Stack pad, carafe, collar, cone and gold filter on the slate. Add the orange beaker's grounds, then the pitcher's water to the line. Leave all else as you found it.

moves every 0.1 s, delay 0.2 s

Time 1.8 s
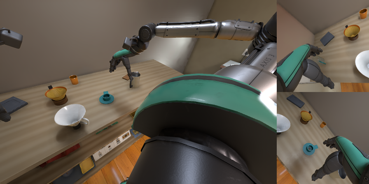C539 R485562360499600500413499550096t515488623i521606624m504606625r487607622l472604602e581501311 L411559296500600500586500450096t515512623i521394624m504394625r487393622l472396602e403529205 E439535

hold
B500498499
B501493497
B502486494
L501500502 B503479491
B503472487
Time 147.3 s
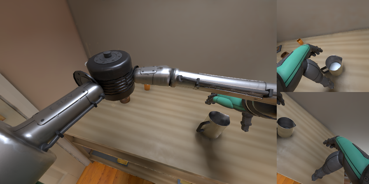C540 R625564271500600501528499596096t515488623i521606624m504606625r487607622l472604602e599504166 L577575305530595507514502401096t515512623i521394624m504394626r487394622l472399604e485533303 E515533

hold
hold
hold
hold
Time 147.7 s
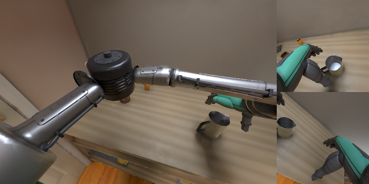C540 R625564271500600501528499596096t515488623i521606624m504606625r487607622l472604602e599504166 L577575305530595507514502401096t515512623i521394624m504394626r487394622l472399604e485533303 E515533

hold
hold
hold
hold
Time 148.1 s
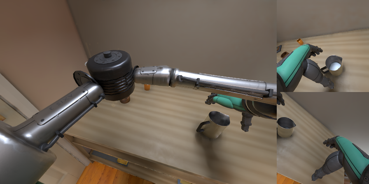C540 R625564271500600501528499596096t515488623i521606624m504606625r487607622l472604602e599504166 L577575305530595507514502401096t515512623i521394624m504394626r487394622l472399604e485533303 E515533

hold
hold
hold
hold
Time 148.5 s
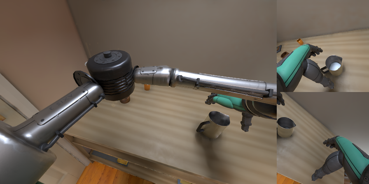C540 R625564271500600501528499596096t515488623i521606624m504606625r487607622l472604602e599504166 L577575305530595507514502401096t515512623i521394624m504394626r487394622l472399604e485533303 E515533

hold
hold
hold
hold
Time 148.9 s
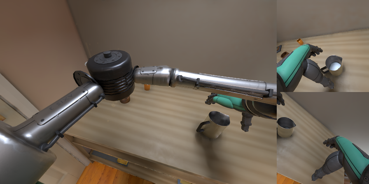C540 R625564271500600501528499596096t515488623i521606624m504606625r487607622l472604602e599504166 L577575305530595507514502401096t515512623i521394624m504394626r487394622l472399604e485533303 E515533

hold
hold
hold
hold
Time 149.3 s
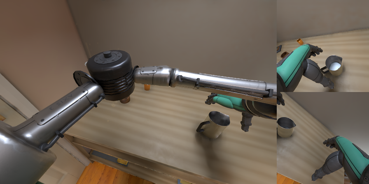C540 R625564271500600501528499596096t515488623i521606624m504606625r487607622l472604602e599504166 L577575305530595507514502401096t515512623i521394624m504394626r487394622l472399604e485533303 E515533

hold
hold
hold
hold
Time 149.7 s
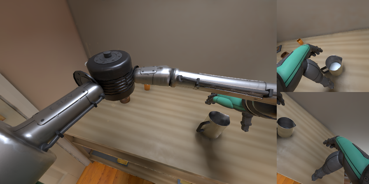C540 R625564271500600501528499596096t515488623i521606624m504606625r487607622l472604602e599504166 L577575305530595507514502401096t515512623i521394624m504394626r487394622l472399604e485533303 E515533

hold
hold
hold
hold
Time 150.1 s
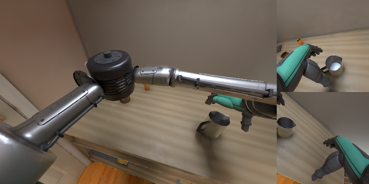C540 R625564271500600501528499596096t515488623i521606624m504606625r487607622l472604602e599504166 L577575305530595507514502401096t515512623i521394624m504394626r487394622l472399604e485533303 E515533

hold
hold
hold
hold
